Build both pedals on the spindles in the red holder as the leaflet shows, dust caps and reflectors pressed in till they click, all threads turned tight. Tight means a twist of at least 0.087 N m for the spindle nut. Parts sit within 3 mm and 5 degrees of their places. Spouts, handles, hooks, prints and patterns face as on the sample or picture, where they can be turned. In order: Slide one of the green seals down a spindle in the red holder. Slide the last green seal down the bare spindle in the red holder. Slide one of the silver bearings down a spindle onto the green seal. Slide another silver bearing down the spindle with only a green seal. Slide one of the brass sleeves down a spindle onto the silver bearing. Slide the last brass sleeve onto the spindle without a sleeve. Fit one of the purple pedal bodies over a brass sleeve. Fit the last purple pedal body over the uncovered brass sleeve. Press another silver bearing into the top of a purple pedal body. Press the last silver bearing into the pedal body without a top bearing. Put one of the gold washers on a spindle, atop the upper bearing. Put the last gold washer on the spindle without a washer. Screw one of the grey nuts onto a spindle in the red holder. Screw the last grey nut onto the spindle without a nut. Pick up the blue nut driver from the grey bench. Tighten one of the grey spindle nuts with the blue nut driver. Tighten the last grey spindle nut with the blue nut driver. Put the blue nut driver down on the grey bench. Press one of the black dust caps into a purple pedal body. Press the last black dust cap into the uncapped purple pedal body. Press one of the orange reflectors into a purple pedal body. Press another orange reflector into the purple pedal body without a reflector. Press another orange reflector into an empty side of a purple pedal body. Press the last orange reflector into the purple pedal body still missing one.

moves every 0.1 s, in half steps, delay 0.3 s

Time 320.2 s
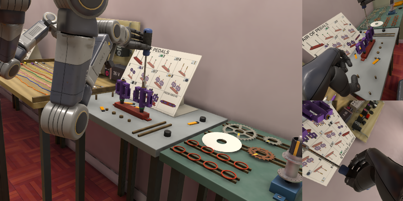C517 R497524496585517551448505585023t517526624i523562625m504565625r488566621l473562608e453563395 L421553538521593471402520495014t518473606i517433608m506456574r490460566l479461560e357556500

hold
R500496496502502499500i500480492
R498498496500510500500
R496498502500524500500
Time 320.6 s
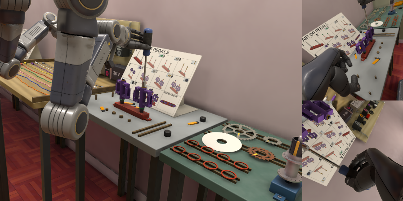C517 R497524496585517550448505585023t516526624i519562625m505565625r488566621l473562608e453563395 L421553538521593471402520495014t518473606i517433608m506456574r490460566l479461560e357556500

R496498502500528500500
R499496498502516499500
hold
hold
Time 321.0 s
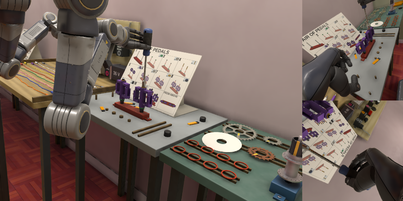C517 R497524496590517541458505590023t516526624i520562625m505565625r488566621l473562608e458564398 L421553538521593471402520495014t518473606i517433608m506456574r490460566l479461560e357556500

hold
R498498501500516500500
R499498503500530500500
R500496500500524500500
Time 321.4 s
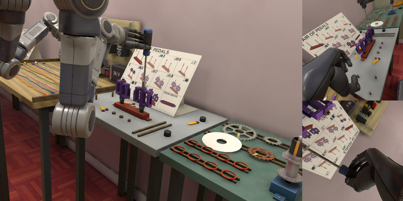C517 R497524496591517537461505592023t516526624i520562625m505565625r488566621l473562608e458564398 L421553538521593471402520495014t518473606i517433608m506456574r490460566l479461560e357556500

hold
hold
hold
R499498498499518498500
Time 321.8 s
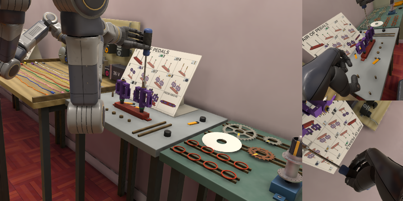C517 R497524497596517524475505597023t516526624i520562625m505565625r488566621l473562608e465564405 L421553538521593471402520495014t518473606i517433608m506456574r490460566l479461560e357556500

R499498503499532498500
R499496503500524500500
hold
hold
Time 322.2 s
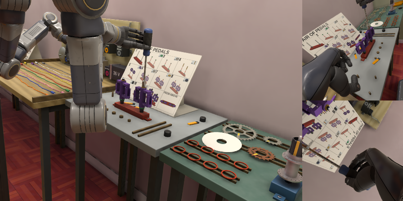C517 R497524496597516516483505598023t516526624i520562625m505565625r488565621l473562608e469563411 L421553537521593471402520495014t518473606i517433608m506456574r490460566l479461560e357556500

hold
R500498500500518500500
R502498504500532500500
R499496503502524499500
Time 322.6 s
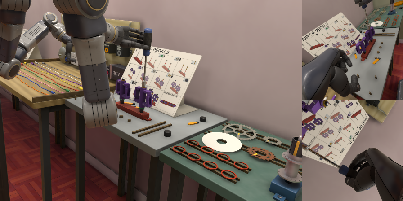C517 R497524497598517510489505599023t516526624i520562625m505565625r488565621l473562608e471563414 L421553538521593471402520496014t518473606i517433608m506456574r490460566l479461560e357556500

hold
hold
hold
R502498499499518498500
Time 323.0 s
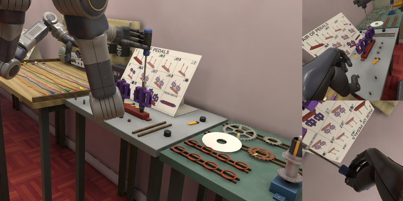C517 R497524497598517495504505600023t516526624i520562625m505565625r488565621l473562608e474560423 L421553538521593471402520495014t518473606i517433608m506456574r490460566l479461560e357556500

R502498504499532498500
R499496503500524500500
Rt500540482m500489496r501497500
hold
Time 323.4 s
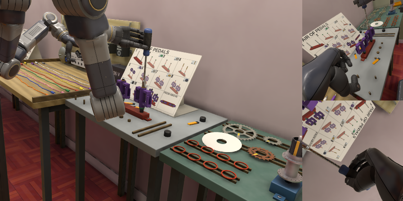C517 R497524497598516487512505599023t516526624i520562625m505565625r488565621l473562608e475558429 L421553537521593471402520495014t518473606i517433608m506456574r490460566l479461560e357556500

hold
hold
R500496500500518500500
R501496502500532500500e493480551
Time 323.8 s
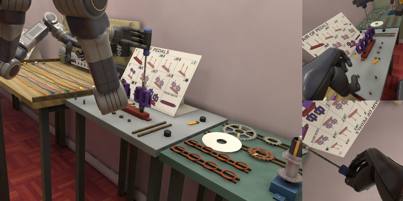C517 R497524497597516481519505598023t516526624i520562625m505565625r489565622l473562608e475558430 L421553538521593471402520495014t518473606i517433608m506456574r490460566l479461560e357556500

R501496502500524500500
hold
Rr500496499
hold
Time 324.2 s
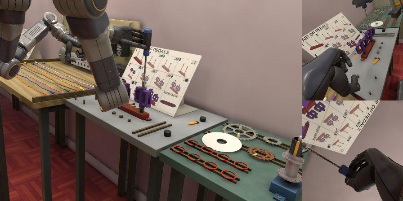C517 R497524497593516468531504595023t516526624i520562625m505565625r489565622l473562608e474555437 L421553538521593471402520495014t518473606i517433608m506456574r490460566l479461560e357556500

R498496496500504500500
R500496500500518500500e484492524
R503496501500530500500e471488536
R500496500500522500500
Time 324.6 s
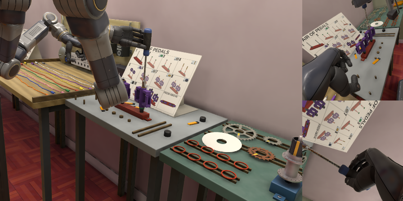C517 R497524497593517467533504594023t516526624i520562625m505565625r488565622l473562608e474555437 L421553538521593471402520495014t518473606i517433608m506456574r490460566l479461560e357556499

hold
hold
R500496494500498500500e494504496
R498496494500494500500e488508487
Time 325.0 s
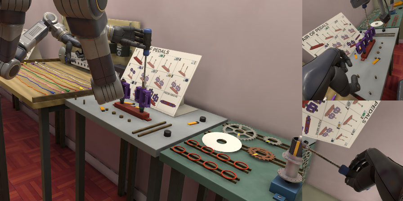C517 R497524498587517454546504589023t516526624i520562625m505565625r488565622l473562608e471553442 L421553538521593471402520495014t518473606i517433608m506456574r490460566l479461560e357556500

R496494495499486498500e487512479
R498490494499480498500
R499486492500478500500
R499488492498478501500
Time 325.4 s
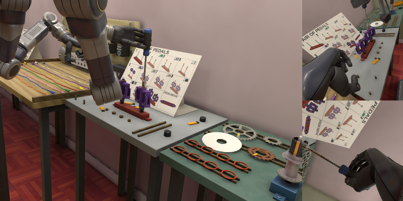C517 R497524497589517458542504591023t516526624i520562625m505565625r488565622l473562608e468555439 L421553538521593471402520496014t518473606i517433608m506456574r490460566l479461560e357556500

R500488494498478501500
R500488494500476500500
R499492492500472500500
R498496490500468500500
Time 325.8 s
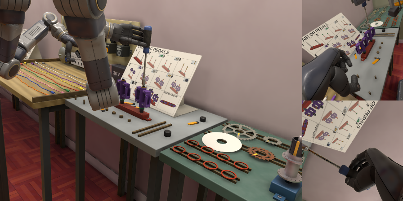C517 R497521497595516473526505596023t515526624i520562625m505565625r488566622l473562608e469558433 L421553537521593471402520495014t518473606i517433608m506456574r490460566l479461560e357556500

R498498490500466500500
R501500491500464500500
R501500491500462500500
R502500488500464500500
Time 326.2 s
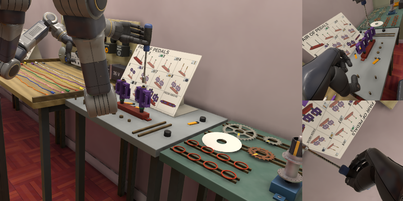C517 R497520497599516495504505600023t515526624i520562625m505565625r488566622l473562608e468561423 L421553538521593471402520495014t518473606i517433608m506456574r490460566l479461560e357556500

R502500488500464500500
R501500491500464500500
R503498490500464500500
R503498490500462500500
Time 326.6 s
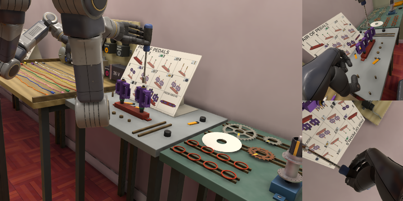C517 R497520496596517523476505597023t515526624i520562625m505565625r488566622l473562608e464564408 L421553538521593471402520495014t518473606i517433608m506456574r490460566l479461560e357556500

R503500492500462500500m499489496r500495499l501499500
R503500492500464500500
R501500493500464500500
R501498493502462499500
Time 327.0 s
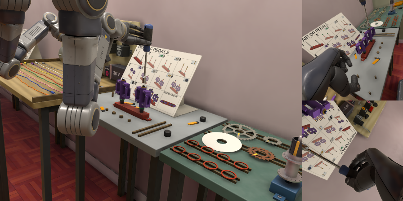C517 R497520496586517548450506587023t515526624i520562625m505565625r488566622l473562608e457564399 L421553538521593471402520495014t518473606i517433608m506456574r490460566l479461560e357556500

R502500495500462500500r501494498
R502498495500462500500
R502498495501462502500
R504498494501462502500
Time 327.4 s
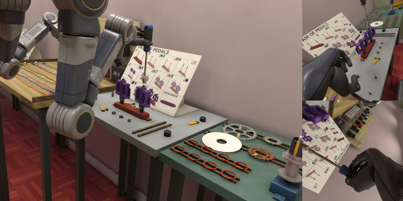C517 R498521495570516570429505570023t515526624i520562625m504566625r488566622l473562609e456564400 L421553538521593471402520495014t518473606i517433608m506456574r490460566l479461560e357556500

R504498494500462500500
R504498494500462500500
R505500496500464500500
R505500496500464500500
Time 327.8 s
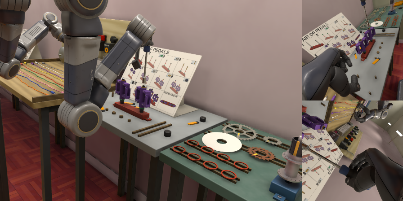C517 R498521495547517587412505547023t515526624i520562625m504566625r488566622l473562609e463564407 L421553538521593471402520495014t518473606i517433608m506456574r490460566l479461560e357556500

R505498496500462500500
R505498496500462500500
R506498498500464500500
R506498498500464500500
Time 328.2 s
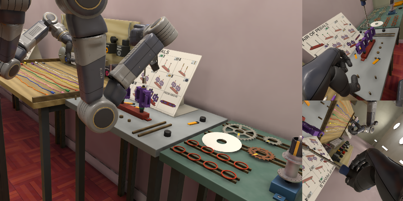C517 R498521495521517596402505521023t515526624i520562625m504566625r488566622l473562609e474562413 L421553538521593471402520495014t518473606i517433608m506456574r490460566l479461560e357556500

R506500498500464500500
R506500498500464500500
R504500500500468500500e549478510
R504498500500474500500
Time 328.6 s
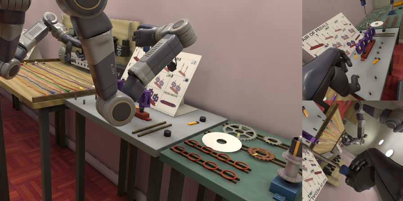C517 R498521495493516598400505492023t515526624i520562625m504566625r488566622l473562609e485558418 L421553538521593471402520495014t518473606i517433608m506456574r490460566l479461560e357556500

R503498497500482500500e534484499
R499498498500488500500
hold
R499500498500498500500
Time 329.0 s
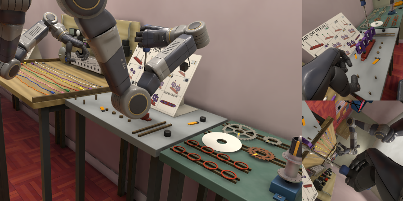C517 R499521495471516594405505470023t515526624i520562625m504566625r488566622l473562609e494554420 L421553538521593471402520495014t518473606i517433608m506456574r490460566l479461560e357556500

hold
hold
hold
hold
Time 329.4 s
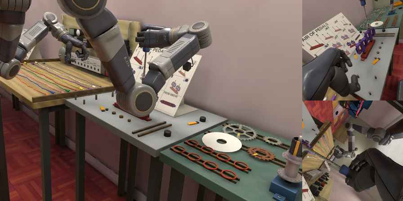C517 R499521495467516593406505466023t515526624i520562625m504566625r488566622l473562609e495554420 L421553538521593471402520495014t518473606i517433608m506456574r490460566l479461560e357556500

hold
R497498499
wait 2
R499500498
hold
R499500498e506498493
R499502498e506498489
R498506496e504500490
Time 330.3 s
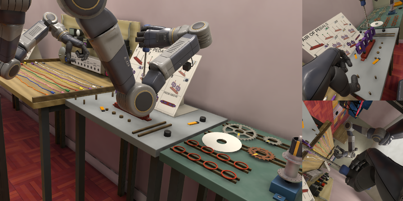C517 R499521495467516593406505466023t515526624i520562625m504566625r488566622l473562609e495554420 L421553538521593471402520495014t518473606i517433608m506456574r490460566l479461560e357556500

R498510496501500497500e502500488
R498510496e504500488
R499508498e504500490
R499504498e504500494
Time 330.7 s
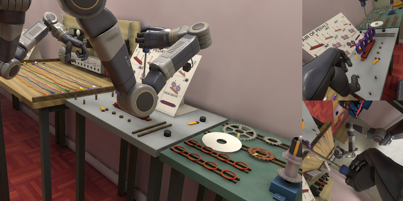C517 R498522495467516593406505466023t515526624i520562625m504566625r488566622l473562609e496554417 L421553538521593471402520495014t518473606i517433608m506456574r490460566l479461560e357556500

hold
hold
R494500500497514497500
R486500503495528493500
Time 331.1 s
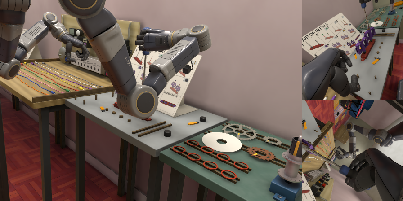C517 R498524495468516593406506466023t515526624i520562625m504566625r488566622l473562609e496554416 L421553537521593471402520495014t518473606i517433608m506456574r490460566l479461560e357556500

R482500503494534492500
R484498502496532491500i500481493r500495498
R490498502498520494500
R497498499499508498500
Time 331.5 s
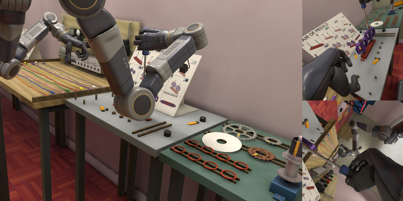C517 R497524496481520596403509479023t515526624i520562625m504566625r488566622l473562609e491557413 L421553538521593471402520495014t518473606i517433608m506456574r490460566l479461560e357556500

R499498498
hold
hold
R501500493503508503500
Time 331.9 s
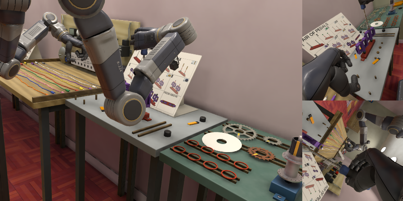C517 R496524497494522597401512491023t515526624i520563625m504566625r488566621l473562608e488558412 L421553538521593471402520495014t518473606i517433608m506456574r490460566l479461560e357556500

R504500490506518504500
R506500489507520506500
R507500491505518507500
R506500493503514503500r500496499
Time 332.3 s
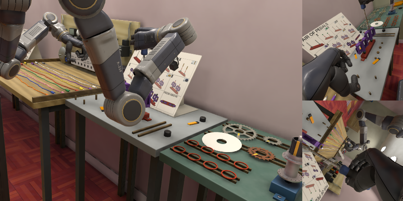C517 R497524496497520598401510495023t515526624i520562625m504566625r488566621l473562608e484560411 L421553538521593471402520495014t518473606i517433608m506456574r490460566l479461560e357556500

hold
R501500497500502500500
hold
R498500496500504500500
